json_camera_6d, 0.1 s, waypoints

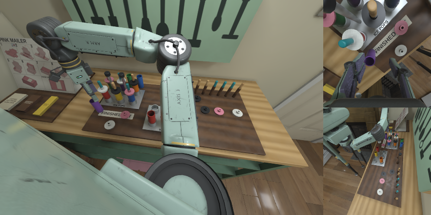R -322 -63 506, 1 62 78, 59 63 -51, 58. Base. Head 26 52. Camera 515, 0 -62 -79
{"arm": {"position": [-0.322, -0.063, 0.506], "rotation": [0.810, -0.463, 0.361, 0.587, 0.632, -0.505], "gripper": 0.058}, "base": [0.000, 0.000, 0.000], "head": [0.454, 0.907]}

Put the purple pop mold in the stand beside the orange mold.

{"arm": {"position": [-0.354, -0.067, 0.519], "rotation": [0.798, -0.475, 0.371, 0.602, 0.627, -0.495], "gripper": 0.058}, "base": [0.000, 0.000, 0.000], "head": [0.450, 0.906]}
